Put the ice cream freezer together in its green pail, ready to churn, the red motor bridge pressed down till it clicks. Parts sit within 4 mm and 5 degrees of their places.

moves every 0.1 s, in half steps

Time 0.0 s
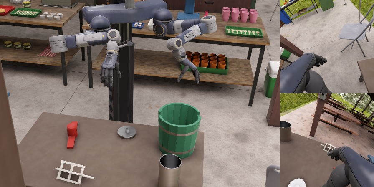C531 R473721656520597485462493408096t515488623i521606624m504606625r487607622l472604602e396684687 L577742698491597479402487483096t515512623i521394624m504394625r487393622l472396602e608677758

R500498503 L500498503
Le503516497
Le506532498
Le507546496
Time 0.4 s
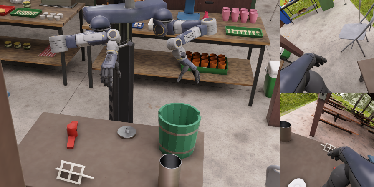C531 R473721656520597485462493408096t515488623i521606624m504606625r487607622l472604602e396684687 L577742698491597479402487483096t515512623i521394624m504394625r487393622l472396602e609680758

hold
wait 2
L498500501
hold
hold
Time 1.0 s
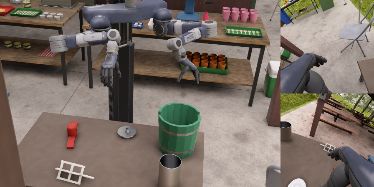C531 R473721656520597485462493408096t515488623i521606624m504606625r487607622l472604602e396684687 L577742698491597479402487483096t515512623i521394624m504394625r487393622l472396602e610684758

B501500500
B507498500
B516495500
B526492500
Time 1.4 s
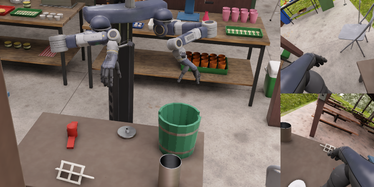C531 R474720654520597484462493408096t515488623i521606624m504606625r487607622l472604602e396684684 L578742695491597479402487483096t515512623i521394624m504394625r487393622l472396602e610684754

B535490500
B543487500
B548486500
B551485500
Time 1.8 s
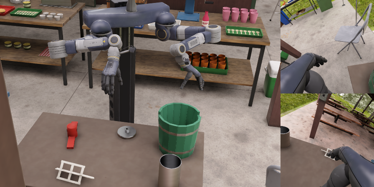C531 R477721633520597485462493408096t515488623i521606624m504606625r487607622l472604602e399684665 L580742675490597479402487483096t515512623i521394624m504394625r487393622l472396602e613684735

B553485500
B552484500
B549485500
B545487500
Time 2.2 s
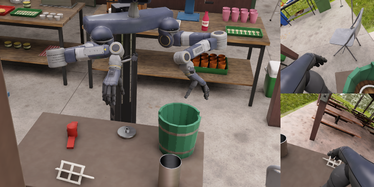C531 R480721609520597485462493408096t515488623i521606624m504606625r487607622l472604602e403684641 L584742651490597479402487483096t515512623i521394624m504394625r487393622l472396602e616684711

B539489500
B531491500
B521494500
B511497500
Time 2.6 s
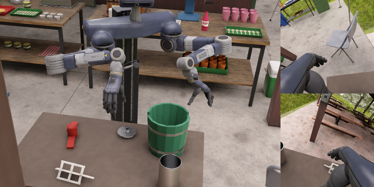C531 R483721594520597485462494408096t515488623i521606624m504606625r487607622l472604602e405684627 L586742636491597479402487483096t515512623i521394624m504394625r487393622l472396602e619683697

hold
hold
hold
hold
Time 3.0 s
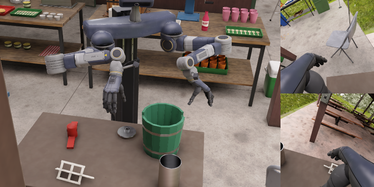C531 R483721595520597484462493408096t515488623i521606624m504606625r487607622l472604602e405684626 L586742637491597479402487483096t515512623i521394624m504394625r487393622l472396602e619683696

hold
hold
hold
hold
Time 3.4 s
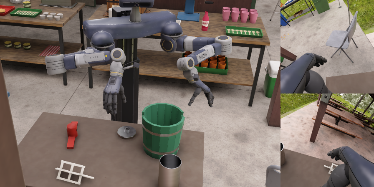C531 R483721594520597485463493408096t515488623i521606624m504606625r487607622l472604602e405684626 L586742636490597479402487483096t515512623i521394624m504394625r487393622l472396602e619684696

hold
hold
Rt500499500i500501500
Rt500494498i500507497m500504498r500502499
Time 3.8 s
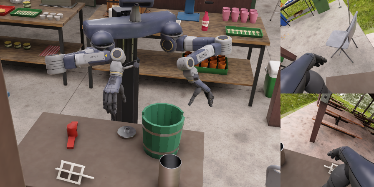C531 R483721594520597485462493408096t515488623i521606624m504606625r487607622l472604602e405684626 L586742636491597479402487483096t515512623i521394624m504394625r487393622l472396602e619684696

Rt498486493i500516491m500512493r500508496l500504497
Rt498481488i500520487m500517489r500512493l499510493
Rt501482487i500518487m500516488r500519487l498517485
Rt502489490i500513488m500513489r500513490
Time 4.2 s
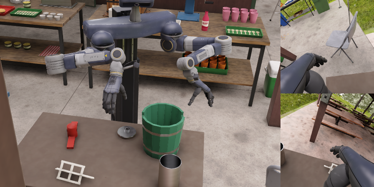C531 R483721594520597485462493408096t513469612i521624613m504623615r487620614l471613596e405684626 L586742636491597479402487483096t515512623i521394624m504394625r487393622l472396602e619684696

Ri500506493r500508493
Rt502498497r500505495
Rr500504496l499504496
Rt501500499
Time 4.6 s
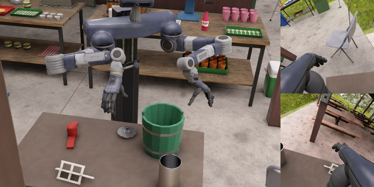C531 R483721594520597485462493408096t516463607i521630607m504630608r487630605l471620589e405684626 L586742636491597479402487483096t515512623i521394624m504394625r487393622l472396602e619684696

Rt497500499l499504495
R506502498500496500500t499506506i500492507m500493507r500492507l502495505 L510498505497502500500
R522510486500490503500t499512509i500488510m500488510r500488510l502495505 L528494510494506500500e510480536
R540520476500482506500t500511508i500488509m500488509r500489509l501495505 L550490518490512498500
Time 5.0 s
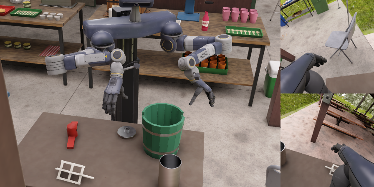C531 R485722593520597486466493406096t515469612i521624612m504624614r487624610l472617592e406685625 L589742637490597477402487486096t515512623i521394624m504394625r487393622l472396602e620682700

R556528464501472507500t500506505i500498501m500499500r500495504 L571486523486518496500
R568532456501466507500t500514507i500493503m500497500r500498502l500499501 L585484527482522495500
R571534454499466508500t500498498i500498501m500498501e542514469 L592482529482522495500
R571536454499466508500t500497497i500498502m500497503e543510470 L593480530482522495500
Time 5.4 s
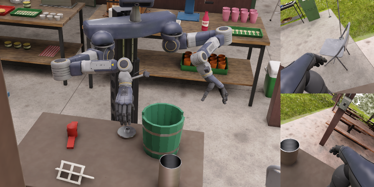C531 R499730583516598491489493401096t515481619i521615617m504618617r487618615l472614595e415688618 L607738641489594468401489502096t515512623i521394624m504394625r487393622l472396602e625680726

R571534451499464508500t500496498e544514472 L593480530481522493500
R571534451499464508500t500510504i500495502m500497501e550520472 L593482530481522493500
R571536451501466507500t500500501i500500501m500500501e554518474 L593484528482524495500
R571536451501466507500t500498500i500501500m500501500e554514477 L590482527482522495500
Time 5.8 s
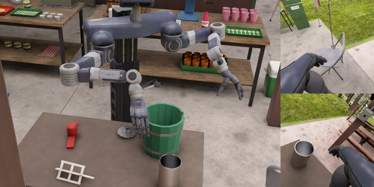C531 R515738572511599496517494402096t515481618i521614619m504616619r487618615l472614595e426691612 L628734647486589457402495521096t515512623i521394624m504394625r487393622l472396602e620686753

R571536451498464507500i500503499 L587482527482520495500
R571536451498464507500 L574484523485518495500
R570536452501464507500 L555488518488514495500
R570534452501466507500e573520487 L533492511492508497500
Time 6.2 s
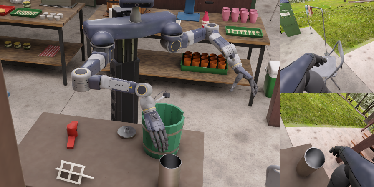C531 R531746561505600499544497410096t515477617i521617618m504618619r487618615l472614595e440696608 L645731651483584449406502535096t515512623i521394624m504394625r487393622l472396602e614691765

R567532455500468506500e576514490 L512496505
R556530461500470506500
R542522469498478504500 L496498501500500500500
R527510482498486501500
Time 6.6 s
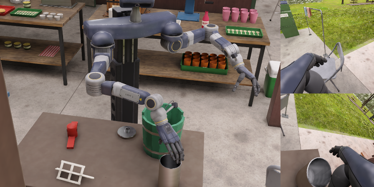C531 R544753552500600500562500422096t515476617i521617618m504618619r487618615l472614595e455699606 L647731652482583448407503536096t515512623i521394624m504394625r487393622l472396602e614692766

hold
hold
R496498501
hold
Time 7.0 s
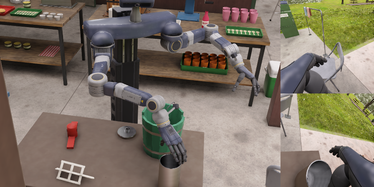C531 R545754551500600500564500423096t515476617i521617618m504618619r487618615l472614595e457700606 L647731652482583448407503536096t515512623i521394624m504394625r487393622l472396602e614692766

hold
hold
L496498501
L494498502
R496498501
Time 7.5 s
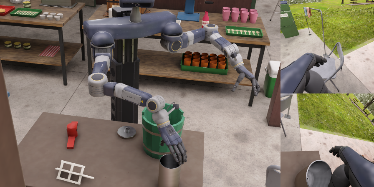C531 R545754551500600500564500423096t515476617i521617618m504618619r487618615l472614595e457700606 L646731652482583448407503536096t515512623i521394624m504394625r487393622l472396602e614692766

hold
hold
R498516501
R497534500
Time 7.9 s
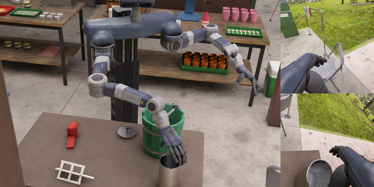C531 R545756551500600500564500423096t515476617i521617618m504618619r487618615l472614595e457701606 L646731652482583448407503536096t515512623i521394624m504394625r487393622l472396602e614692766

R497544500
R497546500
R496538501
R496526501e508510501
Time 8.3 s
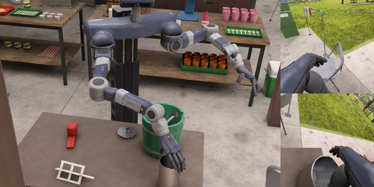C531 R545765551500600500564500423096t515476617i521617618m504618619r487618615l472614595e458706607 L646731652482584448407503536096t515512623i521394624m504394625r487393622l472396602e614692766

Re506500500
R498502501
hold
hold
Rt500503501i500495503m500495503r500494503l500496503
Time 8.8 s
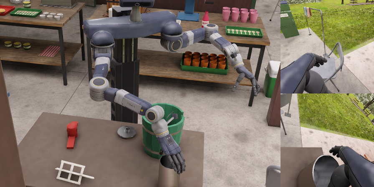C531 R545767551500600500564500423096t515476617i521617618m504618619r487618615l472614595e458706607 L646731652482583448407503536096t515512623i521394624m504394625r487393622l472396602e614692766

Rt500512506i500487507m500487506r500487506l500489508
Rt500512506r500487506
Ri500488504m500488503r500489503l500491506
Rt500512502i500490502m500490501r500490501l500491505
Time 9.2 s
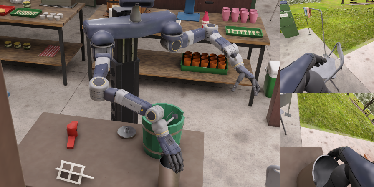C531 R545766551500600500564500423096t515486622i521604625m504604625r487604621l472603603e458706607 L646731652482583448407503536096t515512623i521394624m504394625r487393622l472396602e614692766

Rt500501500i500490501m500487501r500488500l500491504
Rt500510503i500493502m500497501r500495500l500496502
Rt501533505i499484503m500492501
Rt502559500i499475502m500489500r500498500
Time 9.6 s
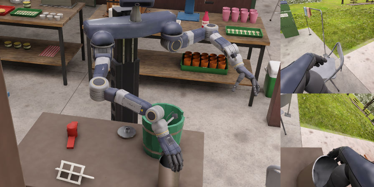C531 R545766551500600500564500423096t515488623i521599626m504600625r487597621l472596606e458706607 L646731652482583448407503536096t515512623i521394624m504394625r487393622l472396602e614692766

Rt502564497i499469501m500484500r501492501
Rt502560496i499467501m501482500r501490501
Rt501558496i499465501m501480500 L497498500
hold
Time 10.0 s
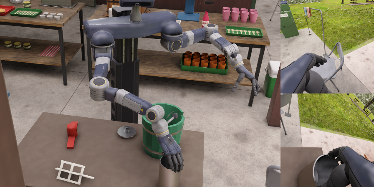C531 R545766551500600500564500423093t516493625i522600625m504602625r487598621l472597606e458706607 L646731652482583448407503536096t515512623i521394624m504394625r487393622l472396602e614692766

Rt500557496
hold
R497498503
R496480501
R496456501
